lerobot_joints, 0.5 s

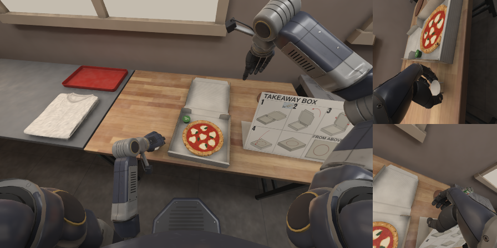R joints 41 97 -69 87 59 -100 69, 574 -240 344, 0 0 -100, 86 -51 0, 36, tips 15 22 124, 21 72 126, 4 72 125, -13 73 121, -28 75 109. L joints 47 -11 -43 116 12 -75 -66, 409 159 29, 24 26 -94, -61 79 6, 37, tips 15 -21 124, 21 -72 125, 4 -75 126, -12 -68 122, -28 -70 109. Torso joints 596. Base. Head 0 54. Camera 106 -1 647, 59 0 -81, 0 -100 0
{"right_j1.pos": 40.6, "right_j2.pos": 97.0, "right_j3.pos": -69.1, "right_j4.pos": 86.8, "right_j5.pos": 59.2, "right_j6.pos": -100.3, "right_j7.pos": 69.1, "right_grip.pos": 37, "right_thumb_x.pos": 15.4, "right_thumb_y.pos": 21.7, "right_thumb_z.pos": 124.0, "right_index_x.pos": 20.9, "right_index_y.pos": 72.2, "right_index_z.pos": 125.5, "right_middle_x.pos": 3.8, "right_middle_y.pos": 72.5, "right_middle_z.pos": 125.2, "right_ring_x.pos": -12.9, "right_ring_y.pos": 73.3, "right_ring_z.pos": 121.3, "right_little_x.pos": -27.6, "right_little_y.pos": 74.9, "right_little_z.pos": 109.2, "left_j1.pos": 47.4, "left_j2.pos": -10.6, "left_j3.pos": -43.5, "left_j4.pos": 116.0, "left_j5.pos": 12.4, "left_j6.pos": -75.3, "left_j7.pos": -65.9, "left_grip.pos": 39, "left_thumb_x.pos": 15.1, "left_thumb_y.pos": -21.2, "left_thumb_z.pos": 124.0, "left_index_x.pos": 21.1, "left_index_y.pos": -72.0, "left_index_z.pos": 125.1, "left_middle_x.pos": 4.3, "left_middle_y.pos": -75.0, "left_middle_z.pos": 125.7, "left_ring_x.pos": -12.3, "left_ring_y.pos": -68.5, "left_ring_z.pos": 121.6, "left_little_x.pos": -27.8, "left_little_y.pos": -70.4, "left_little_z.pos": 109.1, "t1.pos": 595.7, "forward.pos": 0.0, "left.pos": 0.0, "turn_left.pos": 0.0, "pan.pos": 0.1, "tilt.pos": 53.9}

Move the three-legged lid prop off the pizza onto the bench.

{"right_j1.pos": 40.6, "right_j2.pos": 97.0, "right_j3.pos": -69.1, "right_j4.pos": 86.8, "right_j5.pos": 59.2, "right_j6.pos": -100.3, "right_j7.pos": 69.1, "right_grip.pos": 37, "right_thumb_x.pos": 15.5, "right_thumb_y.pos": 21.4, "right_thumb_z.pos": 124.0, "right_index_x.pos": 20.9, "right_index_y.pos": 72.1, "right_index_z.pos": 125.2, "right_middle_x.pos": 3.9, "right_middle_y.pos": 72.6, "right_middle_z.pos": 125.2, "right_ring_x.pos": -12.9, "right_ring_y.pos": 73.2, "right_ring_z.pos": 121.3, "right_little_x.pos": -27.6, "right_little_y.pos": 74.7, "right_little_z.pos": 109.2, "left_j1.pos": 47.4, "left_j2.pos": -10.6, "left_j3.pos": -43.5, "left_j4.pos": 116.0, "left_j5.pos": 12.4, "left_j6.pos": -75.4, "left_j7.pos": -65.9, "left_grip.pos": 49, "left_thumb_x.pos": 14.8, "left_thumb_y.pos": -15.8, "left_thumb_z.pos": 124.2, "left_index_x.pos": 21.1, "left_index_y.pos": -77.2, "left_index_z.pos": 125.1, "left_middle_x.pos": 4.3, "left_middle_y.pos": -80.5, "left_middle_z.pos": 125.7, "left_ring_x.pos": -12.3, "left_ring_y.pos": -73.9, "left_ring_z.pos": 121.6, "left_little_x.pos": -27.8, "left_little_y.pos": -75.8, "left_little_z.pos": 109.1, "t1.pos": 595.7, "forward.pos": 0.0, "left.pos": 0.0, "turn_left.pos": 0.0, "pan.pos": 0.1, "tilt.pos": 53.9}
